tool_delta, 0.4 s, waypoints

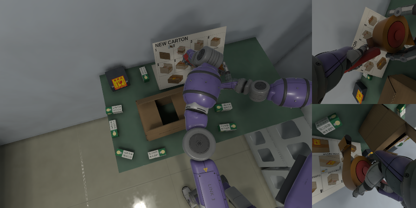R 279 718 445, -40 1 91, -73 60 -33, 96, tips 18 -9 123, 22 110 121, 5 106 126, -12 106 122. L 141 693 437, -38 92 -7, -16 -14 -98, 0, tips 62 -98 79, 22 -52 85, 5 -47 76, -12 -50 75. Base. Camera 987, 0 94 35, 100 0 0

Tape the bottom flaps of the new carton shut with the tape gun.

R499498502502500502500t500497500i500503498m500504498r500503499 L504501500499501501500t503502501i500503494m500501494r500501495 B500500500
